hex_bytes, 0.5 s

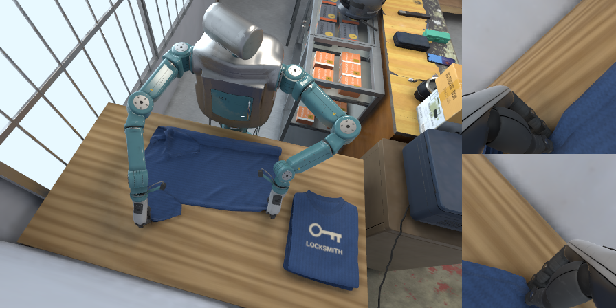R -308 1029 253, 1 100 2, -13 2 -99, 0, tips 15 39 125, 22 51 126, 5 50 125. L 208 1029 296, 0 100 1, 14 -1 99, 0, tips 14 -37 126, 21 -51 126, 4 -51 126. Base. Camera 1045, 4 87 49, 100 -4 0

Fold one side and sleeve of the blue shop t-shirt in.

8017856CA800800800FFF80080080080080080080080080080183578B800800800FFC8317357547EB8847A180684C7D1800800800
